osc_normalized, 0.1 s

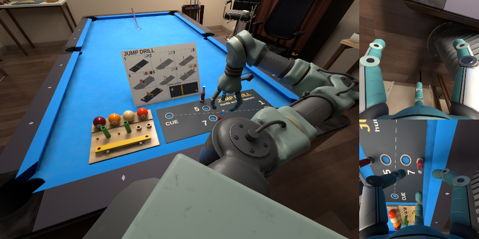R 129 -572 151, 0 -2 -100, -32 95 -2, 64, tips 0 -40 146, 34 20 146, -35 20 146. L 396 238 226, 0 0 -100, 0 -100 0, 142, tips 0 82 147, 71 -41 147, -71 -41 147. Base. Head -60 47. Camera 62 -70 558, 34 -59 -73, -87 -50 0

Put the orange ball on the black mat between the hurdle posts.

[0.129, 0.051, 0.028, 0.000, -0.002, 0.048, 0.11, 0.000, 0.000, 0.000, 0.000, 0.000, 0.000, 0.000, 0.000, 0.000, 0.000, 0.000, 0.000, 0.000, 0.000, 0.000, -1.00, 0.000, 0.000, 0.000, 0.000, 0.000, 0.000, 0.000, 0.000, 0.000, 0.000, 0.000, 0.000, 0.000, 0.000]
